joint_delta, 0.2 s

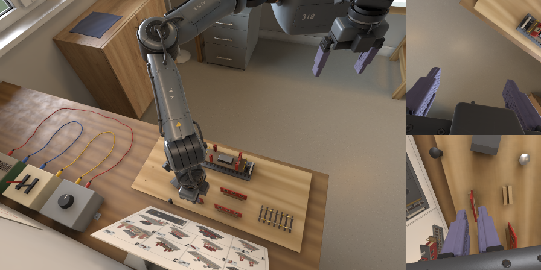R joints 87 54 -111 75 -66 5 44, 521 -448 878, 1 1 -100, -93 38 0, 17. L joints 141 4 -104 113 -57 42 -154, 316 -55 1201, 0 0 -100, 0 -100 0, 94. Torso joints 617. Base. Camera 773 -367 1611, -56 -7 -83, 1 100 -9

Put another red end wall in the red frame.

R510498482503508507505500 B500500500
